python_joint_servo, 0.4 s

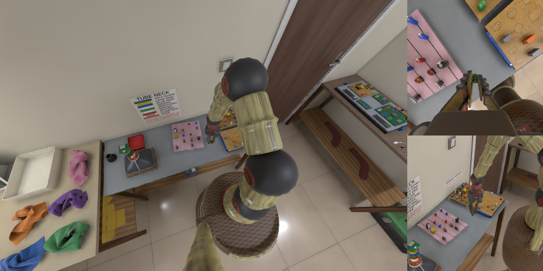R joints -2 13 43 106 2 18 32, 465 23 108, 0 1 -100, -53 -85 -1, 12. Torso joints 268. Camera 42 177 1001, 47 -11 -88, -22 -97 0
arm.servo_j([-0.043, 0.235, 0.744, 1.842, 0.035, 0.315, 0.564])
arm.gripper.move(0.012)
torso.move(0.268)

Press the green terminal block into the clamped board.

arm.servo_j([0.152, 0.194, 0.766, 1.903, 0.002, 0.277, 0.904])
arm.gripper.move(0.000)
